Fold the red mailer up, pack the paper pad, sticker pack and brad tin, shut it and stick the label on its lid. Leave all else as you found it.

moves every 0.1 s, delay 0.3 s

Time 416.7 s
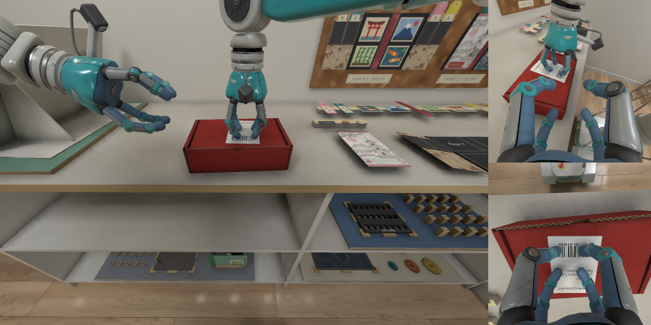C538 R501541339500600501431499573037t500474623i526500623m500525622r475500622e562478300 L463521324589543516545424453057t500535623i535500623m500465623r465500623e383447281 E500538

R501491516
R501498520 L500499499500500500500
R501501521
R500505512
R500509503
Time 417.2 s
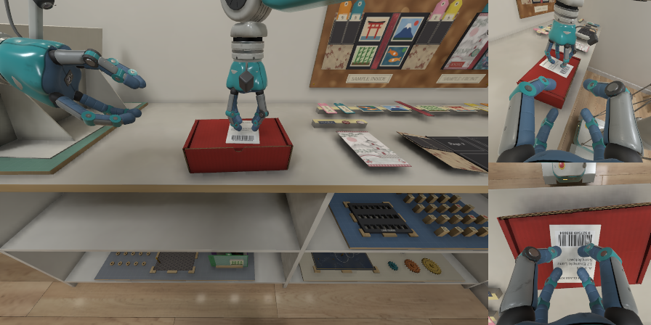C538 R502538344500600500431500573038t500474623i525500623m500526623r474500623e560475300 L455517320587543525549424458057t500535623i535500623m500465623r465500623e373443270 E500538

R501511499
R501509499
R501509499
R501507499
R501499499i501500500
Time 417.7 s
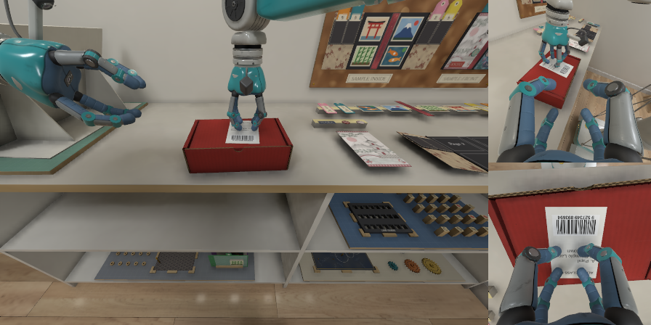C538 R502540349500600500431500572038t500474623i525500623m500525623r475500623e554476299 L455517320587543525549424458057t500535623i535500623m500465623r465500623e373443270 E500538

R500490499r499500501
R497488499
R493491498
R491497498
R491501500
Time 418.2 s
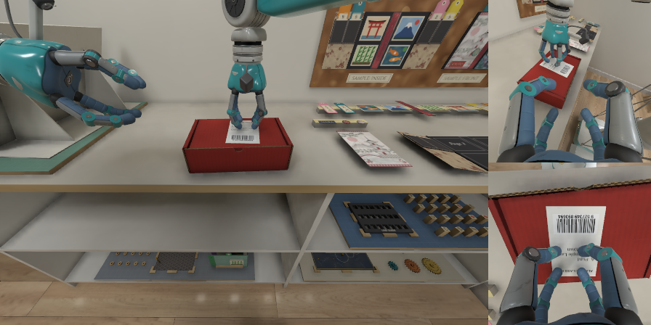C538 R501538348500600500431500573038t500474623i526500623m500526623r474500623e554476299 L455517320587543525549424458057t500535623i535500623m500465623r465500623e373443269 E500538

R494505500
R498508499
R500510499
R501509499
R501509499
